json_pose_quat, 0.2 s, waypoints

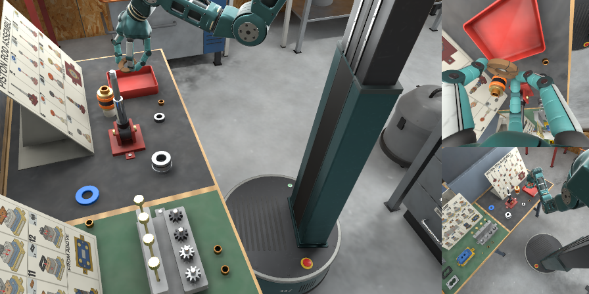R 537 -106 966, 12 22 -97, -79 61 4, 36, tips 0 -61 153, 9 5 153, -6 4 151. Camera 340 833 1609, -6 -68 -73, -100 4 4
{"arm": {"position": [0.537, -0.106, 0.966], "rotation": [0.105, -0.437, 0.890, 0.072], "gripper": 0.036, "thumb": [0.000, -0.061, 0.153], "index": [0.009, 0.005, 0.153], "middle": [-0.006, 0.004, 0.151]}}

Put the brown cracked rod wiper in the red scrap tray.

{"arm": {"position": [0.537, -0.126, 0.941], "rotation": [0.116, -0.431, 0.892, 0.076], "gripper": 0.022, "thumb": [0.000, -0.053, 0.153], "index": [0.002, 0.002, 0.149], "middle": [-0.005, 0.003, 0.151]}}
